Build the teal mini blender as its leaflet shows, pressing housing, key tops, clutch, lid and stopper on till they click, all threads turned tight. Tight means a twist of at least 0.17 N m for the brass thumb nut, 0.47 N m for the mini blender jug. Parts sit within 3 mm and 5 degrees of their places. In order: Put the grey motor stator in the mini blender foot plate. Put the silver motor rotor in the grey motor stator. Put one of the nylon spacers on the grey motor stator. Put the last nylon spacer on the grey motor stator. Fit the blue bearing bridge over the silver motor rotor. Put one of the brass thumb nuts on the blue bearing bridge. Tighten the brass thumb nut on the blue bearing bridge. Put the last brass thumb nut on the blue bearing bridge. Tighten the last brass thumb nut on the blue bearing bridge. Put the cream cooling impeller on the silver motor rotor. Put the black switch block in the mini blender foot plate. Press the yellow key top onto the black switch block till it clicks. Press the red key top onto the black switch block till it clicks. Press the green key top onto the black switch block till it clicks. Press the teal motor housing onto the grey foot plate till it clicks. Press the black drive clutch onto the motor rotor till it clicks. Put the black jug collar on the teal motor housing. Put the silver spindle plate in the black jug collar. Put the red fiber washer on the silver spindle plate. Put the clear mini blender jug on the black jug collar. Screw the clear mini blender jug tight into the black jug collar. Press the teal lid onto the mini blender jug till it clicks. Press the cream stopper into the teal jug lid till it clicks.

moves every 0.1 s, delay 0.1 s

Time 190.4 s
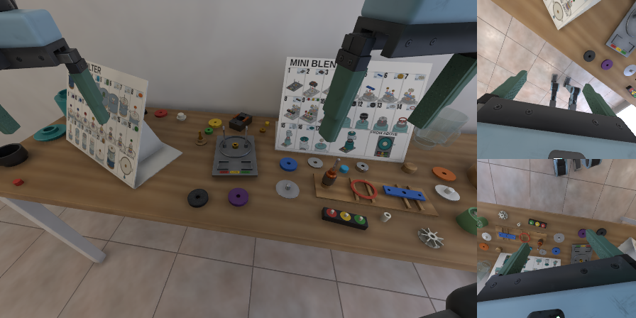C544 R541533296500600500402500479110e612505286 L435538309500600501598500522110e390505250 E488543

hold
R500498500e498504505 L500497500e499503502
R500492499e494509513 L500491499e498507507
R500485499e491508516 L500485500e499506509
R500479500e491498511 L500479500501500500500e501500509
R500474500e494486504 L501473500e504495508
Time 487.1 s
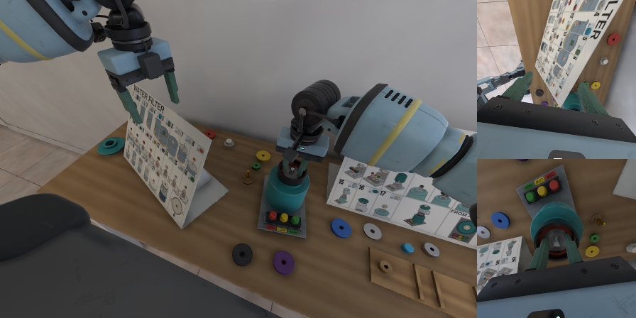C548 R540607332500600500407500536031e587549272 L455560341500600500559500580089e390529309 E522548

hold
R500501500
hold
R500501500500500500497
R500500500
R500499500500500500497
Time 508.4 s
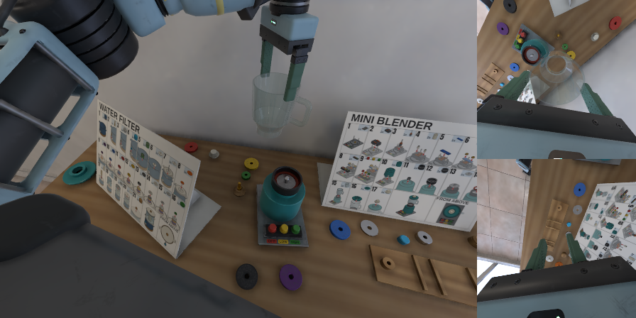C548 R607564281487599496474500597053e636534214 L523550345500600500457500590100e453516319 E522548

R460529522495511526540 L518520466500467500500
R458529523496512527540 L518520465499465500500
R457529525497512528528e497523512 L518521466500466499500
R458528526498512528500e497525509 L516521470500469499500
R458528526499512528500e496529508 L510518480500477500500
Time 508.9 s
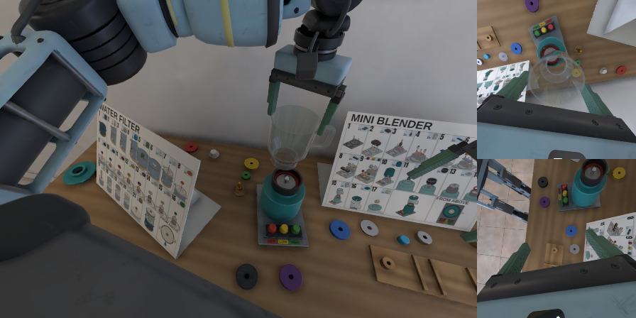C548 R585580294441581497495500600110e634546221 L532562328501600501413500550100e456518320 E522548

R459528526500512528500e495535506 L505514490499486500500
R460527527502513528500e494536504 L502507496
R460527527504513529500e491541504
R461526528505512528500e487544504
R463526528506512528500e482549505
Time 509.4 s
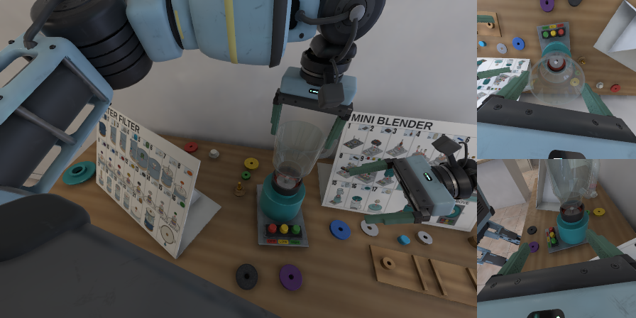C548 R565593306412545514515500599110e632561224 L533566325501600500408501539100e457520320 E522548

R464525527507512527500
R467524525507512525500 L500499501500499500500
R475518519506509518500
R484511512505506512500
R493504506503504506500
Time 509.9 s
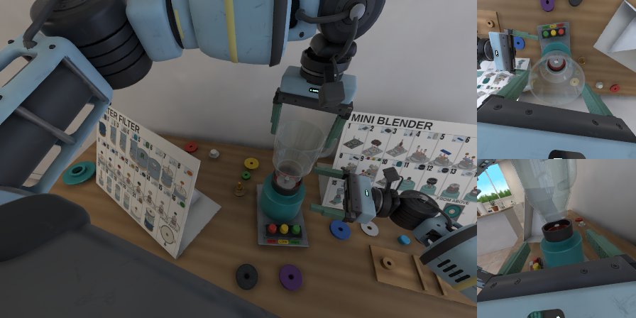C548 R548605319406502534534500594110e617589227 L533565325501600500407501538100e457519320 E522548

hold
hold
hold
R491501501 L500504499501500500500
R482501504 L501508499
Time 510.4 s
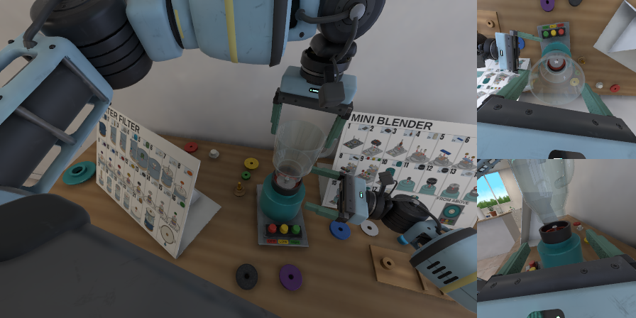C548 R547605319407500536536500593110e617590227 L533566325501600500407501538100e457519320 E522548

R474501507 L500510500
R471500510 L500510500
R473500510 L500511500
R480500508 L500512500
R489501504 L500508500
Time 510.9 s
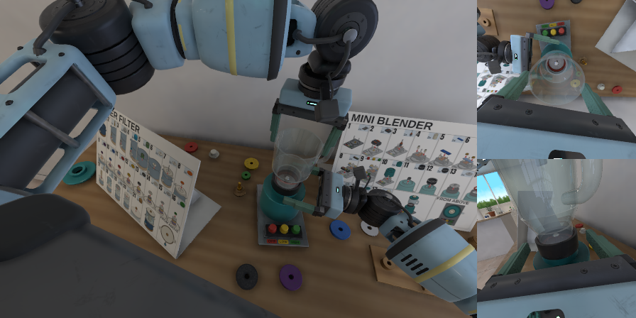C548 R533605324406500535535500594110e610593233 L534572325501600501407500538100e457522321 E522548

hold
hold
hold
R500499500500500500493
hold
R500500500500500500493
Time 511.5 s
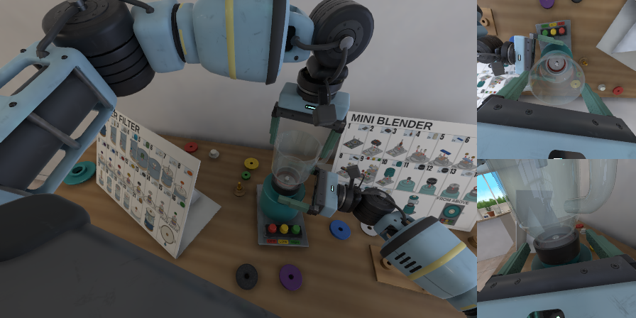C548 R532605324407500536536500593103e610593234 L534573325501600501407500538100e457523321 E522548

R501500500500500500493
R500500500500499500493
R500500500500500500493
R500500500500500500493
R500500499500500500493
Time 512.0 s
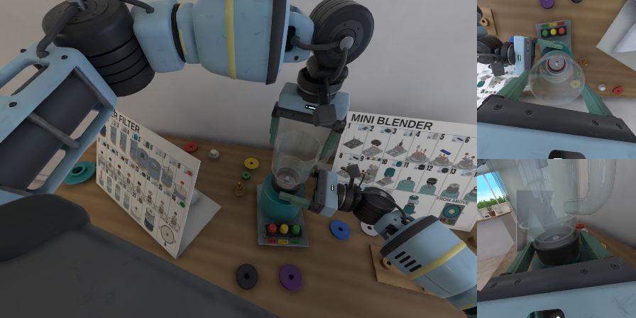C548 R532606324406500535535500594085e610593234 L534573325501600501407500538100e457523321 E522548

R500500500500500500493
R500500500500500500493
R500500500500500500493
hold
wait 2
L500501500500523500500
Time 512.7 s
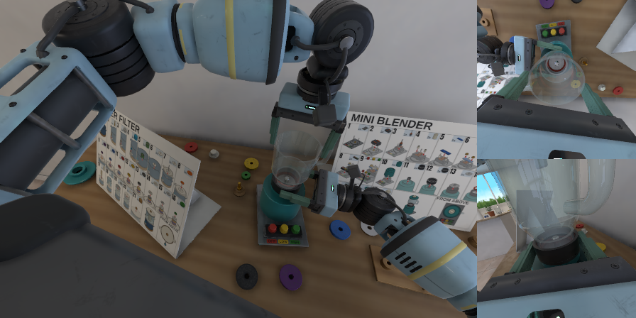C548 R532605324406500535535500594079e610593234 L534573325501600501407500538100e457523321 E522548

L500501500500546500500
L500501500500556500500e501504501
Re502497502 L500501500500556501500
L500501500500556501500
L500501500500556500500
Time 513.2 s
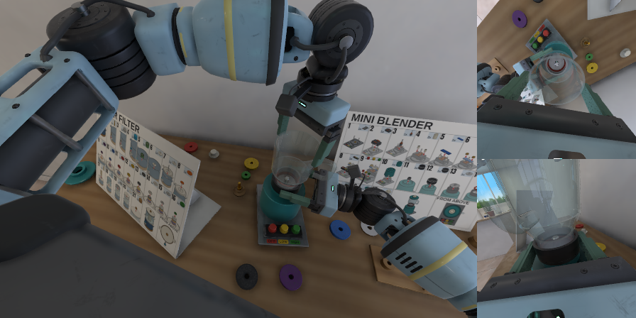C548 R532605324406500535535500594079e610593234 L534573325500600500467500594100e457525321 E522548

L500501500501556500500
L500501500501556500500
L501501501500556500500
L501501501500556500500
L501501500501556500500e501501500
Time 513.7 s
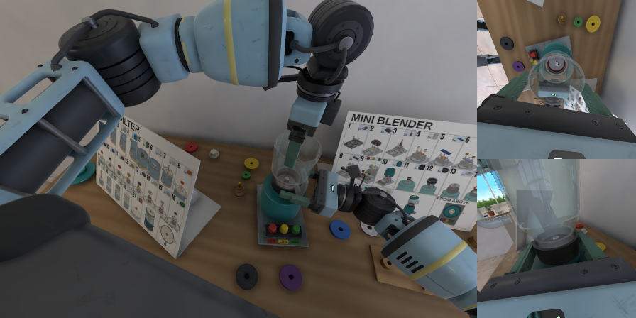C548 R532605324406500535535500594079e610592234 L534573325500600500556500583100e457528322 E522548

L500501500501556500500
L500501500500556500500
L500501500500556500500
L500501500500556500500
L500501500500556500500
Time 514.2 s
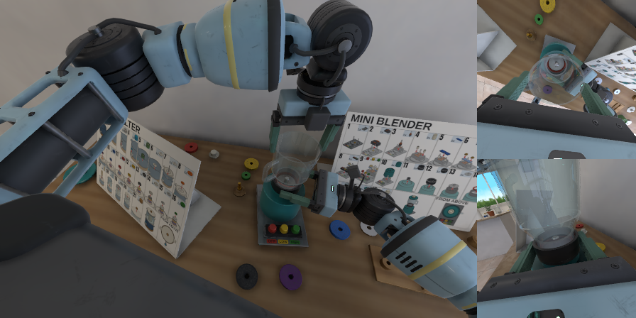C548 R532606324407500535535500593079e610593234 L534573325501600501600499494100e458530322 E522548

L500501500500556501500
L500501500500556501500
L500501500500556501500
L500501500500552501500
L500501500501533500500
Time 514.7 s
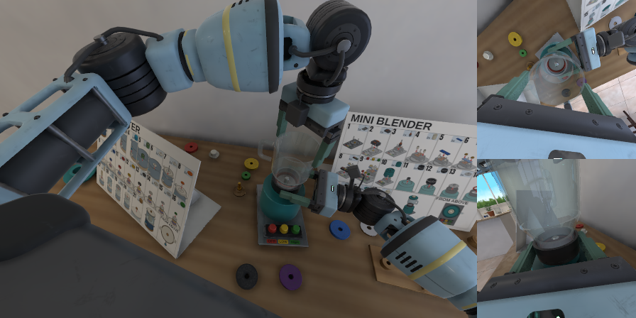C548 R532606324407500536536500593079e610593234 L534574325501600500537500407100e458533323 E522548

L500501500501512500500
hold
hold
L500501500501500500510
hold
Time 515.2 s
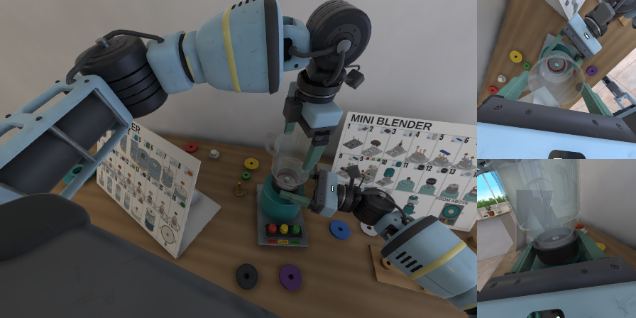C548 R532606324407500535535499593079e610593234 L534574325501600500518500402103e458534323 E522548

hold
hold
L501499500500488500500
L501499500500466500500e501493499
L500500500500449500500
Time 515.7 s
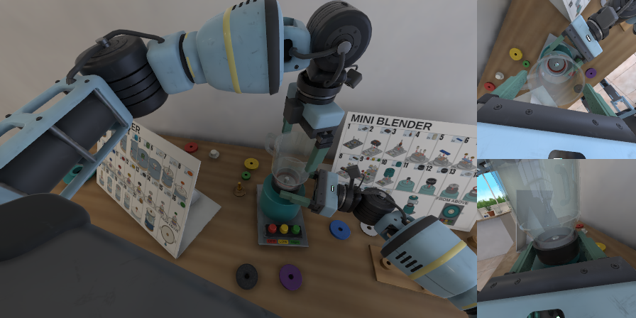C548 R532606324406500535535500594079e610593234 L534574325500600501540501408110e458532322 E522548

L499500500500444500500
L500500500500444499500
L500500500500444499500
L500500500500444500500
L500500500500444500500
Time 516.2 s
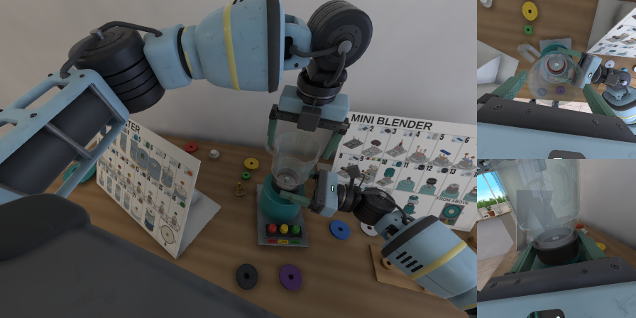C548 R532606324406500535535500594079e610593234 L534574325500600501599500488110e458531322 E522548

L500500500500444499500
L500500500500444499500e498493500
L499500500500444500500
L500500500500444500500
L500499500500444499500
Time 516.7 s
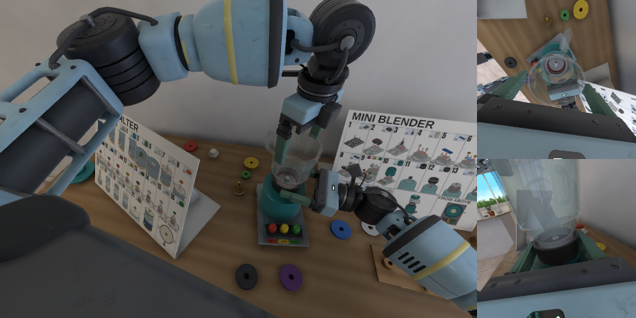C548 R532604324406500535535500594079e611592234 L534572325500600501561499579110e457526321 E522548

L500501500500444499500
L500500500500445500500
L500500500500444500500
L500500500500444499500
L500500501500444499500
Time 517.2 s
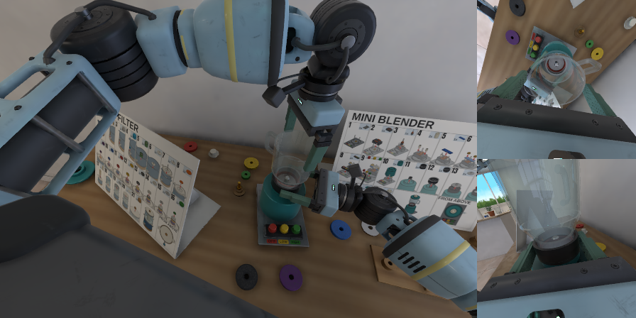C548 R532604324406500535535500594079e611592234 L534572325501600501463499593110e457525321 E522548

L500500501500444500500e499491498
L500500500500444500500
L500500500500444500500
L499502499500444500500
L500499500500444499500
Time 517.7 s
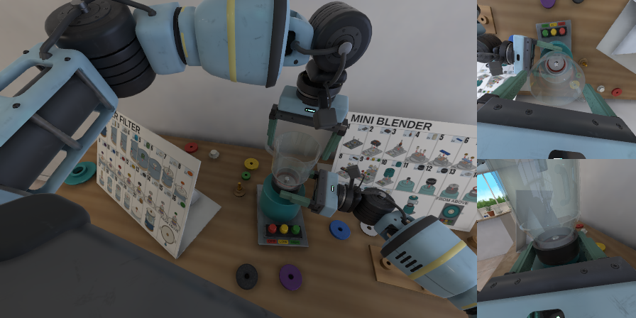C548 R532606324406500535535500594079e610593234 L534574325500600501401500516110e457523321 E522548

L500499500500444499500
L500500500500444500500
L500501500500444500500e501491497
L500500500500444500500
L499499500500444500500
